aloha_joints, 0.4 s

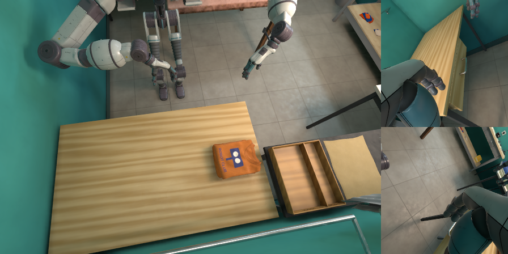R joints 89 53 -77 143 62 -63 -27, 454 -41 879, 40 -3 -91, -27 95 -15, 100, tips 21 -3 154, 30 118 155, 6 118 155. L joints 112 105 -95 118 120 -48 -67, 490 513 923, 17 0 -99, -49 87 -9, 100, tips 21 2 153, 30 -118 155, 5 -118 155. Torso joints 417. Base. Camera 1108 -4 1814, -32 8 -94, 16 99 3
[1.959, 1.841, -1.666, 2.052, 2.096, -0.838, -1.164, 0.84, 0.021, 0.002, 0.153, 0.030, -0.118, 0.155, 0.005, -0.118, 0.155, 1.550, 0.931, -1.344, 2.492, 1.085, -1.095, -0.475, 0.84, 0.021, -0.003, 0.154, 0.030, 0.118, 0.155, 0.006, 0.118, 0.155, 0.417, 0.000, 0.000, 0.000]

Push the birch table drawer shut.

[1.959, 1.840, -1.663, 2.051, 2.095, -0.841, -1.162, 0.83, 0.021, 0.002, 0.153, 0.030, -0.118, 0.155, 0.005, -0.118, 0.155, 1.552, 1.067, -1.310, 2.507, 1.184, -0.996, -0.455, 0.84, 0.021, -0.002, 0.154, 0.030, 0.117, 0.155, 0.006, 0.117, 0.155, 0.415, 0.000, 0.000, 0.000]
